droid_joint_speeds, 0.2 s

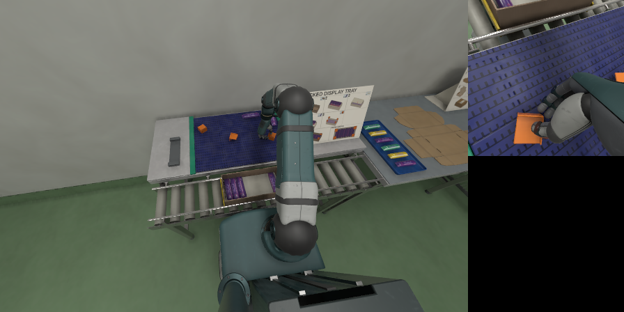R joints 9 53 77 56 -123, 618 -121 897, 17 -53 -83, -40 73 -55, 17, tips 15 30 124, 21 63 125, 5 63 125. Torso joints 670. Base. Head -7 56. Camera 11 164 1610, 56 -7 -83, -12 -99 0

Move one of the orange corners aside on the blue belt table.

[0.00, -0.27, 0.14, -0.01, 0.08, 0.81, 0.000, 0.000, 0.000, 0.000, 0.000, 0.000, 0.000, 0.000, 0.000, 0.000, 0.000, 0.000, 0.00, 0.00, 0.00]
